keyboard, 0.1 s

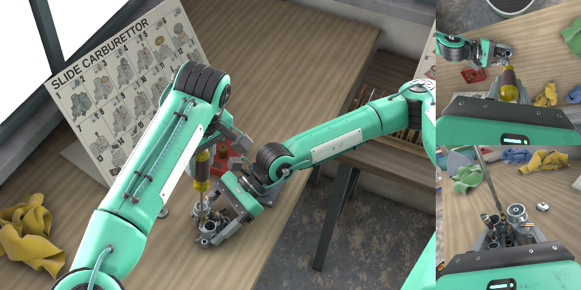R -33 1033 648, -74 47 -49, -55 0 83, 75. L -41 799 636, -6 100 6, -78 -1 -63, 31. Base. Camera 1053, -1 76 65, 100 1 0

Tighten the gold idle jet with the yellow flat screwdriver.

R> x10 L> q11 x31
